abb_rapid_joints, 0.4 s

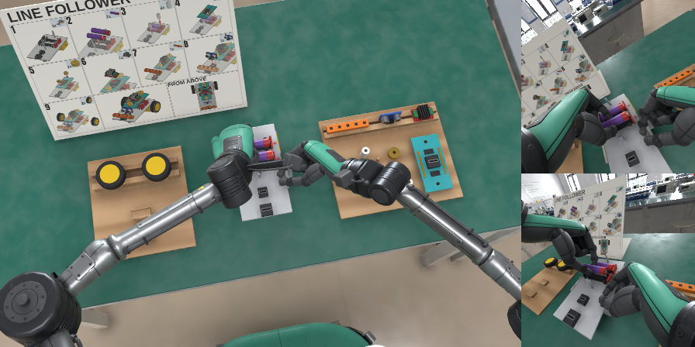R joints 29 43 -42 104 65 -37 41, 492 -46 74, -10 74 -67, 99 13 0, 0, tips 19 37 123, 17 53 123, 7 44 73, -10 40 64, -21 39 58. L joints 78 33 -87 101 42 -66 80, 533 9 108, 0 -19 -98, -100 0 0, 5, tips 15 -32 124, 16 -60 126, 7 -45 63, -10 -42 56, -22 -42 51. Torso joints 292. Base. Camera 171 58 1136, 30 -5 -95, -18 -98 0
T_ROB_R: MoveAbsJ [28.5,43.4,-42.1,104.3,65.0,-37.1,41.2], vmax, fine, tool0;
T_ROB_R: g_MoveTo 0.0;
T_ROB_R: Set_thumb [19.0,37.4,123.4];
T_ROB_R: Set_index [17.2,53.0,123.1];
T_ROB_R: Set_middle [6.6,43.8,72.8];
T_ROB_R: Set_ring [-9.6,40.3,64.2];
T_ROB_R: Set_little [-20.9,39.2,58.0];
T_ROB_L: MoveAbsJ [78.5,32.9,-87.4,101.3,42.5,-66.0,80.2], vmax, fine, tool0;
T_ROB_L: g_MoveTo 5.1;
T_ROB_L: Set_thumb [15.5,-32.0,124.3];
T_ROB_L: Set_index [15.9,-59.5,125.6];
T_ROB_L: Set_middle [6.7,-44.7,62.6];
T_ROB_L: Set_ring [-10.5,-42.5,55.8];
T_ROB_L: Set_little [-21.8,-41.5,51.2];
Set_torso [292.1];
Set_base [0.0,0.0,0.0];

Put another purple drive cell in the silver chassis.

T_ROB_R: MoveAbsJ [28.5,43.0,-42.5,103.7,64.6,-37.2,41.0], vmax, fine, tool0;
T_ROB_R: g_MoveTo 1.4;
T_ROB_R: Set_thumb [15.6,34.6,124.1];
T_ROB_R: Set_index [16.0,59.2,125.1];
T_ROB_R: Set_ring [-9.7,40.3,63.6];
T_ROB_R: Set_little [-20.6,39.2,58.0];
T_ROB_L: MoveAbsJ [77.4,32.7,-87.8,100.4,41.3,-65.0,80.4], vmax, fine, tool0;
T_ROB_L: g_MoveTo 0.0;
T_ROB_L: Set_thumb [16.0,-43.9,120.7];
T_ROB_L: Set_index [17.6,-47.9,121.9];
T_ROB_L: Set_middle [6.6,-44.7,62.6];
T_ROB_L: Set_ring [-10.7,-42.8,55.4];
T_ROB_L: Set_little [-21.3,-41.5,51.2];
Set_base [0.0,0.2,0.0];
